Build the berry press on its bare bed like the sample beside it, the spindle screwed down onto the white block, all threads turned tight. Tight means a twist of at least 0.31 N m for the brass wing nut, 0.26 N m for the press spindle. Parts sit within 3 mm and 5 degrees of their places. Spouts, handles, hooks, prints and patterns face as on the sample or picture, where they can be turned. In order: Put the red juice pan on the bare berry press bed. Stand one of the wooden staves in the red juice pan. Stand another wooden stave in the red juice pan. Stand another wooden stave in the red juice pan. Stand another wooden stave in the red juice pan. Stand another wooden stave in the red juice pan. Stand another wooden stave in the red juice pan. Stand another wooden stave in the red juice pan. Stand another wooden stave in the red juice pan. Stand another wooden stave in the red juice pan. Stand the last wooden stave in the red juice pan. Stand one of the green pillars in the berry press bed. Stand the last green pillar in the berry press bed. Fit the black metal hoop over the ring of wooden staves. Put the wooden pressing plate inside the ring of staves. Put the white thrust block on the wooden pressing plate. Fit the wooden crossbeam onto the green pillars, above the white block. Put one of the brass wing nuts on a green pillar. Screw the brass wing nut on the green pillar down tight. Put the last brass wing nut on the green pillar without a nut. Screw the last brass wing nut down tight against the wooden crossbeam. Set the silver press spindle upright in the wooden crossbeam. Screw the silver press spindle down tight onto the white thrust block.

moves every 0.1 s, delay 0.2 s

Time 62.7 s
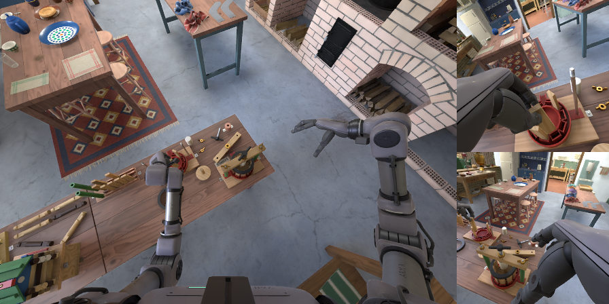C568 R572630313458587475449500586096t515488623i526605624m505606625r484606622l460602603e617620231 L424692312514598515569501428006t515463624i522441625m505442625r488457556l472460551e447652207 E500569

L500520500
L499509500
hold
hold
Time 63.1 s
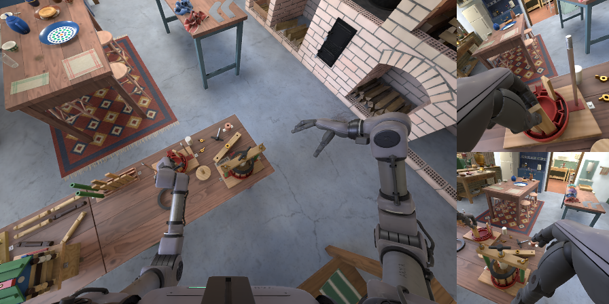C568 R572630313458587475449500586096t515488623i526605624m505606625r484606622l460602603e617620231 L424705312514598515570501429006t515463624i522441625m505443625r488457556l472460551e447652207 E500569

L500500500
hold
L499501502500501501500
L497501504500502502500
L496500504500503502500
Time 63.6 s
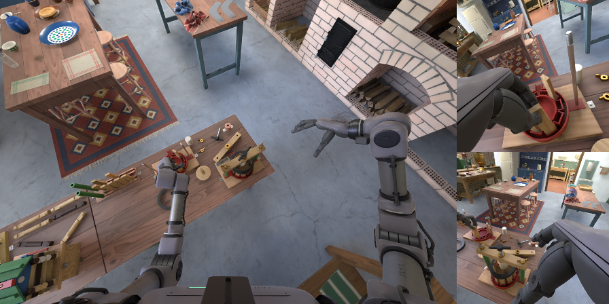C568 R572630313458587475449500586096t515488623i526605624m505606625r484606622l460602603e617620231 L424705312514598515570501429006t515463624i522441625m505443625r488457556l472460551e447652207 E500569

L497501503500503501500
L499502501
L500503500
L500504500
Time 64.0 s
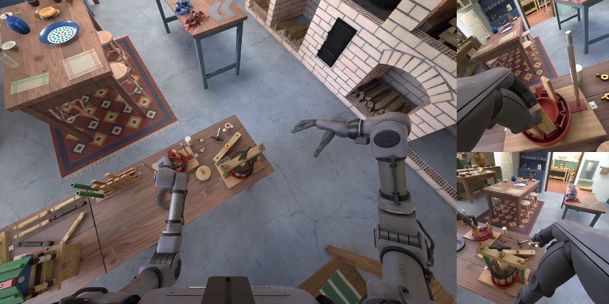C568 R572630313458587475449500586096t515488623i526605624m505606625r484606622l460602603e617620231 L423705314512598514567502426006t515463624i522441625m505443625r488457556l472460551e445652208 E500569

L500505500
L500506500
L500506500
L500506500
